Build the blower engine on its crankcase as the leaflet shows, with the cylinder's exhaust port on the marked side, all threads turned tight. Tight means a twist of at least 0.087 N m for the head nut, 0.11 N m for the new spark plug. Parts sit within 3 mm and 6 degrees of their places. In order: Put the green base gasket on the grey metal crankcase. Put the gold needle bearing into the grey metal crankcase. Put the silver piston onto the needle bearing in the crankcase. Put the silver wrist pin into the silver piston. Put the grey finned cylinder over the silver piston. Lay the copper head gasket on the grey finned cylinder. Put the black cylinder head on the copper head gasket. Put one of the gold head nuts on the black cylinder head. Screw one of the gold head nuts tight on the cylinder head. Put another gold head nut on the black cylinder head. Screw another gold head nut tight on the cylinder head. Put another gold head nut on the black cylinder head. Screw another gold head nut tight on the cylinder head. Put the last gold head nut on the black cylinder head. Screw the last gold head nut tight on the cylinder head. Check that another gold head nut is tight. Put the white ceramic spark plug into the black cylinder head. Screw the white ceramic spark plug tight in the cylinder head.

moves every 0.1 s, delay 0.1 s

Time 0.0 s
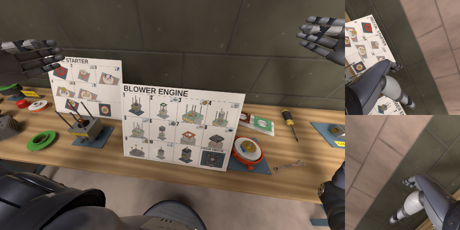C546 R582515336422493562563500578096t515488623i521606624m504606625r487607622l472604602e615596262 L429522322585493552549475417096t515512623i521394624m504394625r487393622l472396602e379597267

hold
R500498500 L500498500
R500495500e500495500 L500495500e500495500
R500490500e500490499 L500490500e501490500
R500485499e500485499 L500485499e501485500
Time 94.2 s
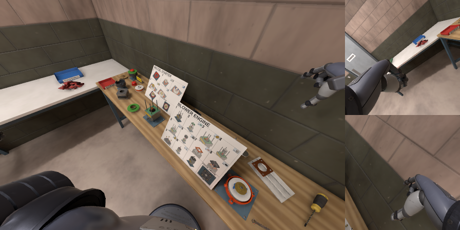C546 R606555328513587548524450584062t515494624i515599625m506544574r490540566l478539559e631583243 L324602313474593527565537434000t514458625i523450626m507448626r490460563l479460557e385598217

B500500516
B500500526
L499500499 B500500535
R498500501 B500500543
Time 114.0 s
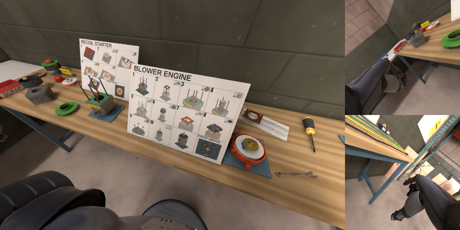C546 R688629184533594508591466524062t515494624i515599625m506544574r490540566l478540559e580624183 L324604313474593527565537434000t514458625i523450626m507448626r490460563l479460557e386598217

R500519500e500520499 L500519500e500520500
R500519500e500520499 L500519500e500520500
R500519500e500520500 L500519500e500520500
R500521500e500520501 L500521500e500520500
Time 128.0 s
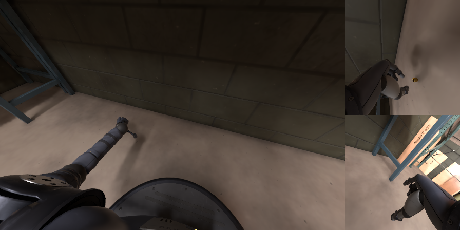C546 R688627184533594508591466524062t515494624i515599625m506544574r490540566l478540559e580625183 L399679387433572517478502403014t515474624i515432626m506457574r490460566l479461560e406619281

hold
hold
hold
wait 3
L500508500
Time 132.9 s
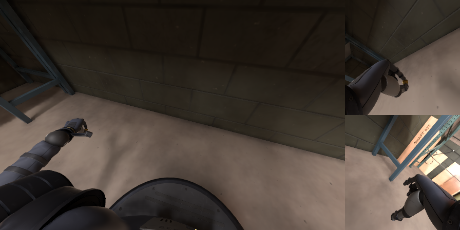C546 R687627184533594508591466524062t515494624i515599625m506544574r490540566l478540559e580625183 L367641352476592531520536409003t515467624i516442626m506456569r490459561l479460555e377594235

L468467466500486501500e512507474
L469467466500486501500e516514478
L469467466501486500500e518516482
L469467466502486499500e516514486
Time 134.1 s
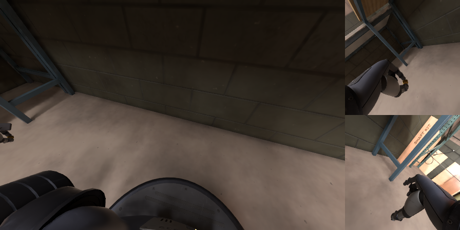C546 R687627184533594508591466524062t515494624i515599625m506544574r490540566l478540559e580625183 L332602313474593527565538434003t515467624i516442626m506456569r490459561l479460555e388600216

hold
hold
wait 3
L500500501
hold
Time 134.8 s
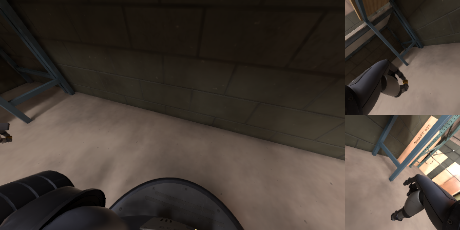C546 R688627184533594508591466524062t515494624i515599625m506544574r490540566l478540559e580625183 L332602313474593527565538434003t515467624i516442626m506456569r490459561l479460555e388600216

hold
hold
R500499500
R500497500e500496500 L500497500e500496500
R500493500e500493500 L500494500e500492500
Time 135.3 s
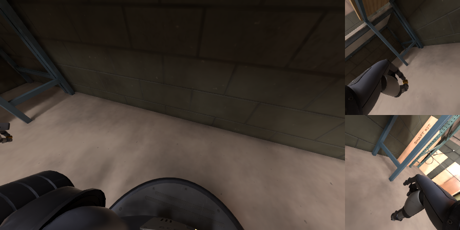C546 R687627184533594509591466524062t515494624i515599625m506544574r490540566l478540559e580625183 L332602313474593527565538434003t515467624i516442626m506456569r490459561l479460555e388601216

R500491500e500490500 L500491500e500489500
R500488500e500487500 L500488500e500487500
R500485500e500484500 L500484500e500484500
R500482500e500481500 L500481500e500481500
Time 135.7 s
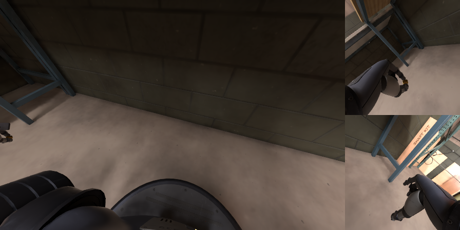C546 R688627184533594508591466524062t515494624i515599625m506544574r490540566l478540559e580626183 L332602313474593527565538434003t515467624i516442626m506456569r490459561l479460555e388601216

R500479500e501479500 L500479500e500479500
R500476500e501478499 L500476500e499478501
R500474500e502478499 L500475500e498478501
R500476500e502479499 L500476500e499478501
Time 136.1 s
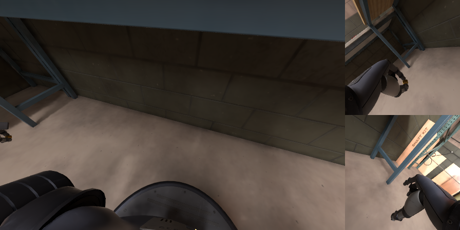C546 R688626184533594509591466524062t515494624i515599625m506544574r490540566l478540559e580626182 L332601313474593527565538434003t515467624i516442626m506456569r490459561l479460555e387601216

R500480500e500480500 L500479500e500480500
R500480500e500480500 L500479500e500480500
R500479500e500480500 L500480500e500480500
R500480500e500480500 L500481500e500480500
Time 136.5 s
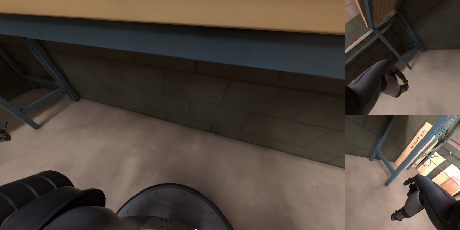C546 R688625184533594509591466524062t515494624i515599625m506544574r490540566l478540559e581626182 L332600313473593527565538434003t515467624i516442626m506456569r490459561l479460555e387601217

R500481500e500480500 L500481500e500480500
R500482500e500480500 L500481500e500480500
R500480500e500480500 L500480500e500480500
R500480500e500480500 L500480500e500480500
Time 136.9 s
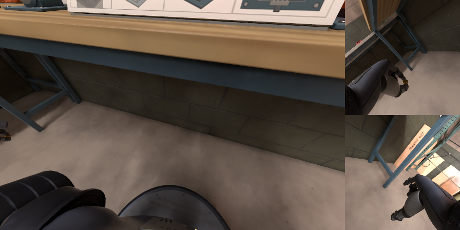C546 R688626184533594508591466524062t515494624i515599625m506544574r490540566l478540559e581626182 L332600313474593527565538434003t515467624i516442626m506456569r490459561l479460555e387601217

R500480500e500480500 L500481500e500480500
R500480500e500480500 L500480500e500480500
R500480500e500480500 L500479500e500480500
R500480500e500480500 L500480500e500480500
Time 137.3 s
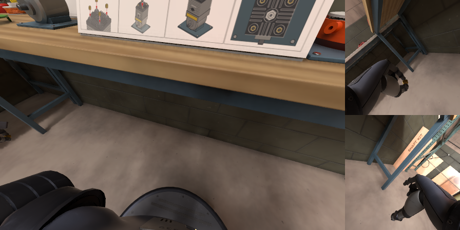C546 R688625184533594508591466524062t515494624i515599625m506544574r490540566l478540559e581626182 L332600313474593527565538434003t515467624i516442626m506456569r490459561l479460555e387601217

R500480500e500480500 L500481500e500481500
R500481500e500480500 L500481500e500481500
R500481500e500480500 L500480500e500480500
R500481500e500480500 L500480500e500480500
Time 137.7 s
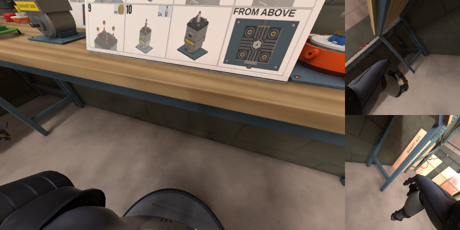C546 R688625184533594508591466524062t515494624i515599625m506544574r490540566l478540559e581626182 L332600313474593527565538434003t515467624i516442626m506456569r490459561l479460555e387601217

R500481500e500480500 L500481500e500480500
R500479500e501480500 L500479500e500480500
R500479500e501480500 L500479500e500480500
R500480500e500480500 L500480500e500480500
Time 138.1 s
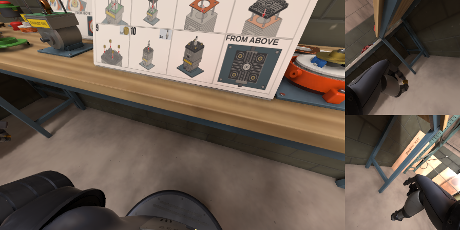C546 R688625184533594508591466524062t515494624i515599625m506544574r490540566l478540559e581626182 L332600313473593527565538434003t515467624i516442626m506456569r490459561l479460555e387601217

R500480500e500480500 L500480500e500480500
R500480500e500480500 L500481500e500480500
R500481500e500480500 L500481500e501481500
R500481500e500480500 L500481500e500480500
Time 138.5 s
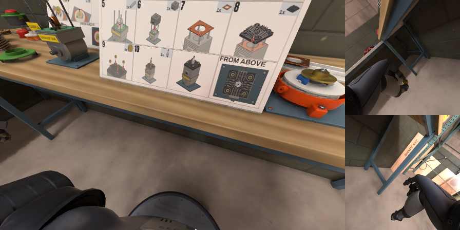C546 R688625184533594508591466524062t515494624i515599625m506544574r490540566l478540559e581626182 L332600313474593527565538434003t515467624i516442626m506456569r490459561l479460555e387601217

R500480500e500480500 L500480500e500480500
R500480500e500480500 L500479500e500480500
R500480500e500480500 L500480500e500480500
R500480500e500480500 L500480500e500480500
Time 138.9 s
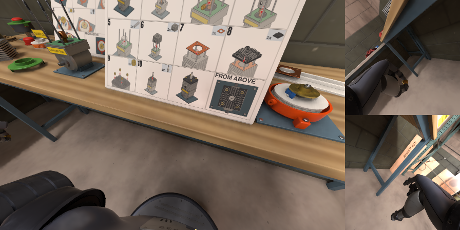C546 R688625184533594508591466524062t515494624i515599625m506544574r490540566l478540559e581626182 L332600313474593527565538434003t515467624i516442626m506456569r490459561l479460555e387601217

R500479500e501480500 L500479500e500480500
R500479500e501480500 L500479500e500480500
R500481500e500480500 L500481500e500480500
R500481500e500480500 L500482500e500481500
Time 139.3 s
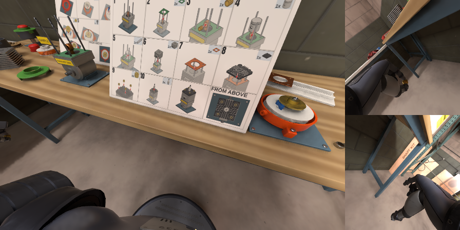C546 R688625184533594508591466524062t515494624i515599625m506544574r490540566l478540559e581626182 L332600313473593527565538434003t515467624i516442626m506456569r490459561l479460555e387601217

R500481500e500480500 L500481500e500481500
R500481500e500480500 L500480500e500480500
R500483500e499481501 L500482500e501481500
R500485500e499482502 L500485500e502482499
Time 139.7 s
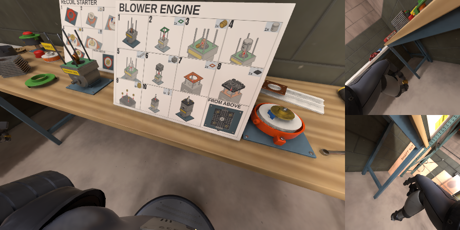C546 R688626184533594508591466524062t515494624i515599625m506544574r490540566l478540559e581626182 L332601313473593527565538434003t515467624i516442626m506456569r490459561l479460555e387601217

R500488500e499485502 L500489500e502485499
R500492500e499490500 L500492500e501490500
R500495500e500495500 L500495500e500495500
Le500498501
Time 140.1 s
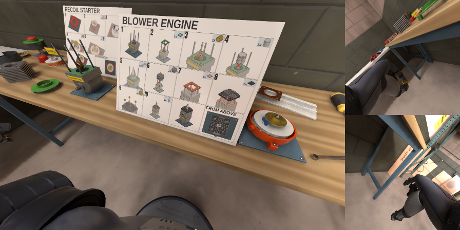C546 R688627184533594508591466524062t515494624i515599625m506544574r490540566l478540559e580625183 L332602313474593527565538434003t515467624i516442626m506456569r490459561l479460555e388601216

hold
hold
hold
R500499500 L500498500
R500496500 L500496500
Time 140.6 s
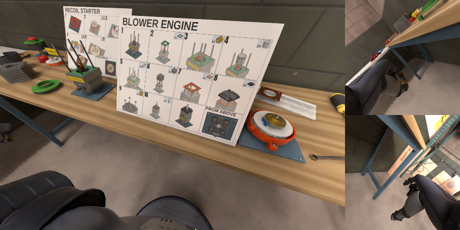C546 R688628184533594508591466524062t515494624i515599625m506544574r490540566l478540559e580625183 L332603313474593527565538434003t515467624i516442626m506456569r490459561l479460555e388601216

R500492500e500493499 L500493500e499493500
R500489500e500488500 L500489500e500488500
R500487500e500486500 L501486500e500485500
R500485500e500484500 L501485500e500484500
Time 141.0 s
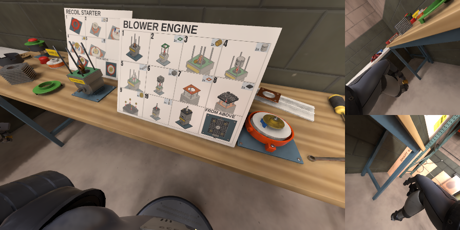C546 R688627184533594508591466524062t515494624i515599625m506544574r490540566l478540559e580625183 L332602313473593527565538434003t515467624i516442626m506456569r490459561l479460555e388600216

R500481500e500481500 L500481500e500481500
R500478500e501479500 L500478500e499479501
R500476500e501479499 L500475500e498478501
R500476500e502479498 L500475500e498478501
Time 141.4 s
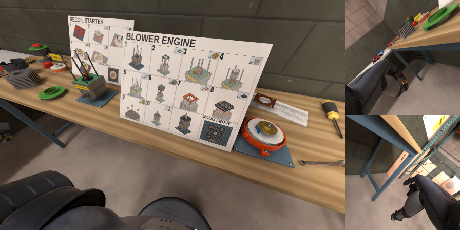C546 R688627184533594508591466524062t515494624i515599625m506544574r490540566l478540559e580625183 L332602313474593527565538434003t515467624i516442626m506456569r490459561l479460555e388600216

R500477500e501479499 L500478500e499479501
R500479500e500479500 L500480500e500480500
R500479500e500479500 L500479500e500480500
R500480500e500480500 L500479500e500480501
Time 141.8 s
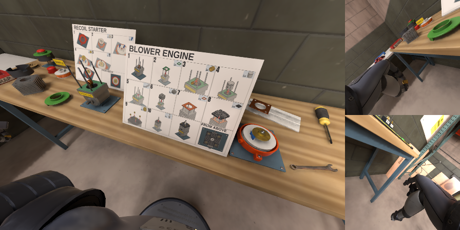C546 R688625184533594509591466524062t515494624i515599625m506544574r490540566l478540559e581625182 L332600313474593527565538434003t515467624i516442626m506456569r490459561l479460555e387600217

R500481500e500480500 L500481500e500480500
R500481500e500480500 L500481500e500480500
R500479500e500480500 L500479500e500479500
R500480500e500480500 L500479500e500480500
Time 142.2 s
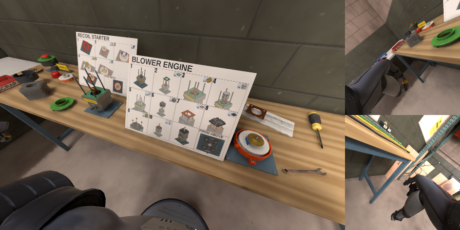C546 R688625184533594509591466524062t515494624i515599625m506544574r490540566l478540559e581625182 L332601313474593527565538434003t515467624i516442626m506456569r490459561l479460555e387600217

R500481500e500480500 L500481500e500480500
R500480500e500480500 L500480500e500480500
R500479500e500480500 L500479500e500480500
R500480500e500480500 L500480500e500480500
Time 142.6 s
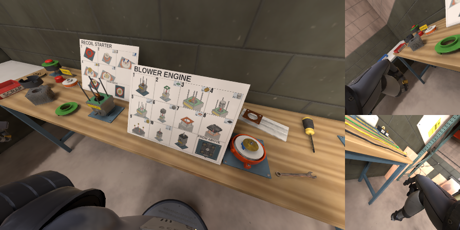C546 R688625184533594509591466524062t515494624i515599625m506544574r490540566l478540559e581625182 L332600313474593527565538434003t515467624i516442626m506456569r490459561l479460555e387600217

R500481500e500480500 L500481500e500480500
R500481500e500480500 L500481500e500480500
R500481500e500480500 L500481500e500480500
R500479500e501480500 L500479500e500480501
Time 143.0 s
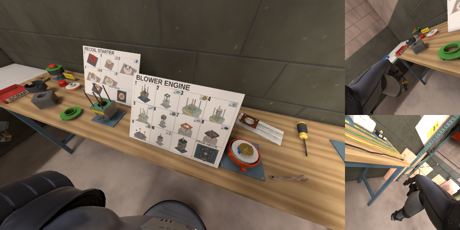C546 R688625184533594508591466524062t515494624i515599625m506544574r490540566l478540559e581625182 L332600313474593527565538434003t515467624i516442626m506456569r490459561l479460555e387600217

R500479500e501480500 L500479500e500480501
R500480500e500480500 L500479500e500480500
R500481500e500480500 L500481500e500480500
R500481500e500480500 L500481500e500480500
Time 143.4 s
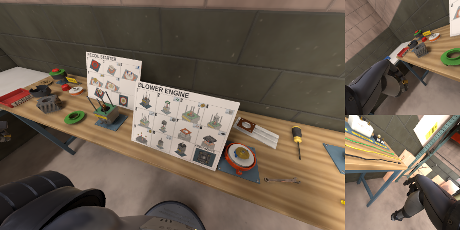C546 R688625184533594508591466524062t515494624i515599625m506544574r490540566l478540559e581625182 L332600313474593527565538434003t515467624i516442626m506456569r490459561l479460555e387600217

R500479500e501480500 L500480500e500480500
R500480500e500480500 L500480500e500480500
R500481500e500480500 L500481500e500480500
R500480500e500480500 L500480500e500480500
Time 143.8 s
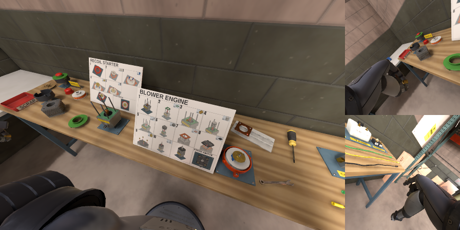C546 R688625184533594508591466524062t515494624i515599625m506544574r490540566l478540559e581625182 L332600313474593527565538434003t515467624i516442626m506456569r490459561l479460555e387600217

R500479500e501480500 L500479500e500480501
R500480500e500480500 L500480500e500480500
R500481500e500480500 L500481500e500480500
R500480500e500480500 L500480500e500480500
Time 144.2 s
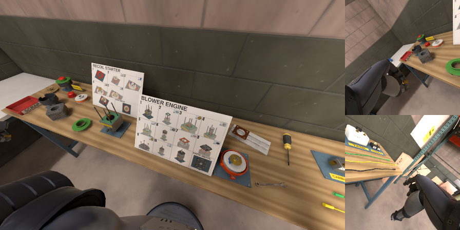C546 R688625184533594508591466524062t515494624i515599625m506544574r490540566l478540559e581625182 L332600313473593527565538434003t515467624i516442626m506456569r490459561l479460555e387600217

R500480500e500480500 L500480500e500480500
R500480500e500480500 L500479500e500480500
R500480500e500480500 L500480500e500480500
R500480500e500480500 L500480500e500480500
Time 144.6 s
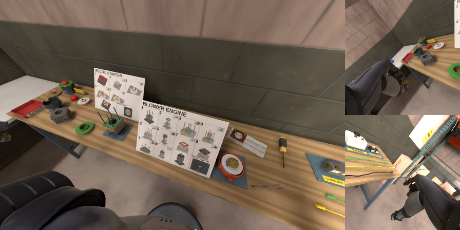C546 R688625184533594508591466524062t515494624i515599625m506544574r490540566l478540559e581625182 L332600313474593527565538434003t515467624i516442626m506456569r490459561l479460555e387600217

R500480500e500480500 L500480500e500480500
R500481500e500480500 L500480500e500480500
R500481500e500480500 L500481500e500481500
R500483500e500481501 L500483500e501481500
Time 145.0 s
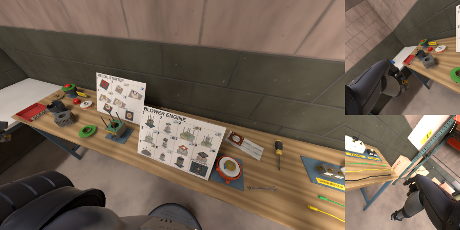C546 R688626184533594508591466524062t515494624i515599625m506544574r490540566l478540559e581625182 L332600313474593527565538434003t515467624i516442626m506456569r490459561l479460555e387600217

R500485500e499481502 L500486500e502482499
R500489500e499485501 L500489500e502486499
R500492500e499491500 L500492500e501491500
R500495500e500495500 L500495500e500495500
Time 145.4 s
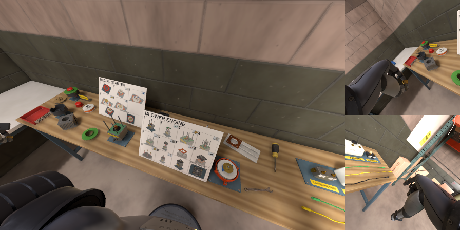C546 R688627184533594508591466524062t515494624i515599625m506544574r490540566l478540559e580625183 L332602314474593527565538434003t515467624i516442626m506456569r490459561l479460555e388600216

Le500498500
hold
hold
hold
L509505501501499499500
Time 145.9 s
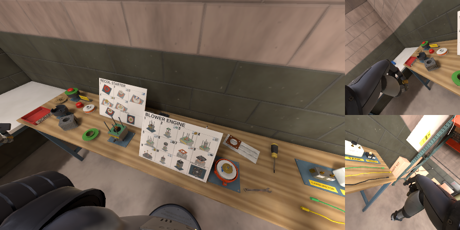C546 R688628184533594508591466524062t515494624i515599625m506544574r490540566l478540559e580625183 L332602313474593527565538434003t515467624i516442626m506456569r490459561l479460555e388600216

L519512503501498498500
L530519506501497497500
L538525508502496496500
L543529509501495497500
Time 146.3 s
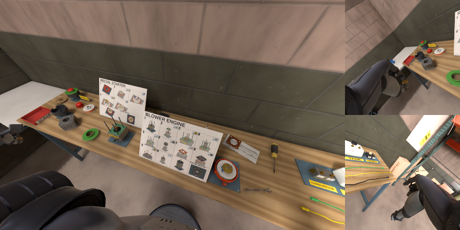C546 R688627184533594509591466524062t515494624i515599625m506544574r490540566l478540559e580625183 L340608315475593527568537437003t515467624i516442626m506456569r490459561l479460555e392605216

L546531510500495497500
L548532510500495497500
L548532510500494497500
L548532509501494497500e530524508
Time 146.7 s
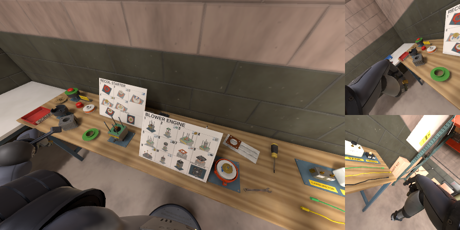C546 R688627184533594508591466524062t515494624i515599625m506544574r490540566l478540559e580625183 L360621319477594527574534443003t515467624i516442626m506456569r490459561l479460555e403617219

L548531509501495496500
L548531508502496495500
L548530508504496493500e524510499
L548529507506496491500e502498492
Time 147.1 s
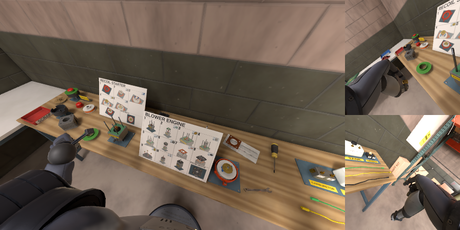C546 R688627184533594508591466524062t515494624i515599625m506544574r490540566l478540559e580625183 L381635323480594527581531450003t515467624i516442626m506456569r490459561l479460555e418627222

L547529505508496489500e497495490
L547530504511497486500e497494489
L548530504513498483500e500494488
L547529504514498481500e501494487
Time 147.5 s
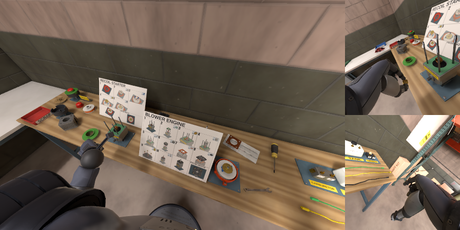C546 R688627184533594508591466524062t515494624i515599625m506544574r490540566l478540559e580625183 L403648327494592538588523458003t515467624i516442626m506456569r490459561l479460555e419626218

L544527504516498480500e499493488
L538525502516499482500e497493489
L531522502514500484500e497495493
L521520501509500488500e497497497
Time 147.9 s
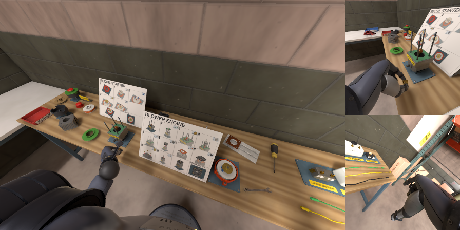C546 R687627184533594508591466524062t515494624i515599625m506544574r490540566l478540559e580625183 L423660329516579559593508464003t515467624i516442626m506456569r490459561l479460555e419623213

L511519501505500493500e500500499
L504519500e498500502
L502517500501500499500e499501503
L500510500
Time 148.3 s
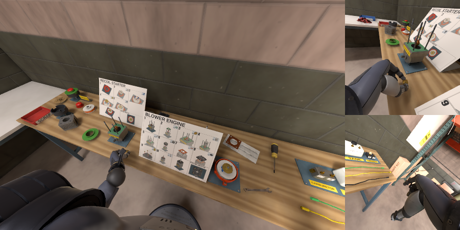C546 R687627184533594509591466524062t515494624i515599625m506544574r490540566l478540559e580625183 L430668330525571566593500464003t515467624i516442626m506456569r490459561l479460555e419623213

hold
hold
L500500500
hold
hold
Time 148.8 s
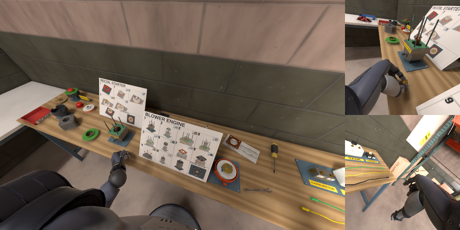C546 R688627184533594508591466524062t515494624i515599625m506544574r490540566l478540559e580625183 L430671330525570566593500464003t515467624i516442626m506456569r490459561l479460555e419623213

hold
L499504500
L499509500
L500509501
L500507501
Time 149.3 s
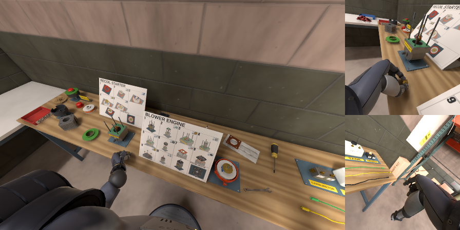C546 R688627184533594508591466524062t515494624i515599625m506544574r490540566l478540559e580625183 L430673330525571566593500464003t515467624i516442626m506456569r490459561l479460555e420623213

L500505500
L499504499
hold
L500501500
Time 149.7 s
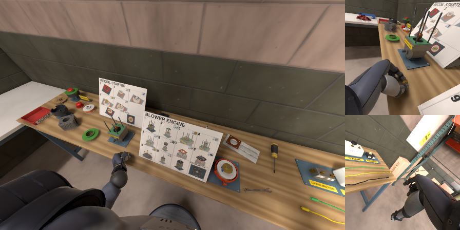C546 R688627184533594508591466524062t515494624i515599625m506544574r490540566l478540559e580625183 L430675330525570566593500464003t515467624i516442626m506456569r490459561l479460555e421624214

hold
hold
Lt500497499i500503499
Lt500501500i500501500
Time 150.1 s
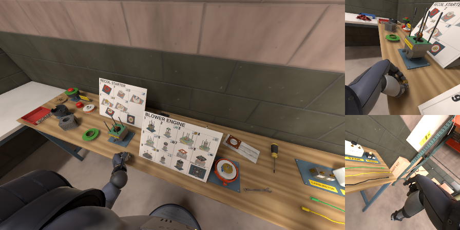C546 R688627184533594509591466524062t515494624i515599625m506544574r490540566l478540559e580625183 L430676330525570566593500464003t516467624i516442626m506456569r490459561l479460555e421624214

Lt500502500i500499500
Lt500503500i500497500
Lt500504500i500496500
Lt499505500i499493500m500500501r500500501l500500501
